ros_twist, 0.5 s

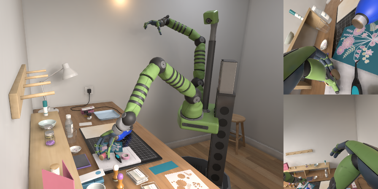R 455 -64 736, -12 75 -65, 83 43 35, 118, tips 15 -28 141, 23 110 144, 6 110 144. L 463 805 35, 7 37 -93, -98 19 0, 38, tips 15 -13 147, 23 -65 144, 6 -67 144. Camera -25 1706 641, 29 -92 -25, -95 -31 3

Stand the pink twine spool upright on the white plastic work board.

right_twist: {linear: {x: 0.000, y: 0.000, z: 0.000}, angular: {x: 0.00, y: 0.00, z: 0.00}}
right_gripper: {position: 0.118}
right_thumb: {thumb_x: 0.000, thumb_y: 0.000, thumb_z: 0.000}
right_index: {index_x: 0.000, index_y: 0.000, index_z: 0.000}
right_middle: {middle_x: 0.000, middle_y: 0.000, middle_z: 0.000}
left_twist: {linear: {x: -0.001, y: 0.000, z: -0.001}, angular: {x: 0.00, y: 0.00, z: 0.00}}
left_gripper: {position: 0.017}
left_thumb: {thumb_x: 0.000, thumb_y: 0.000, thumb_z: 0.000}
left_index: {index_x: 0.000, index_y: 0.004, index_z: 0.000}
left_middle: {middle_x: 0.000, middle_y: 0.016, middle_z: 0.000}
